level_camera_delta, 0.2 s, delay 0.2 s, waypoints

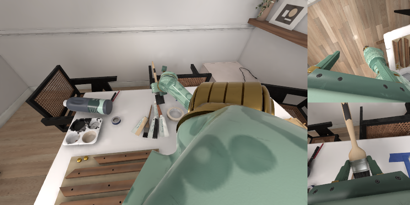R 27 478 583, -18 73 66, 96 -1 26, 50. L -482 181 -313, 0 100 0, 47 0 88, 110. Base. Head -62 45. Camera 1362, 0 71 70, 100 0 0

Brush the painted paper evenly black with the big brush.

R408494461500499500490 L500500500500500500500 B500500500 E504501
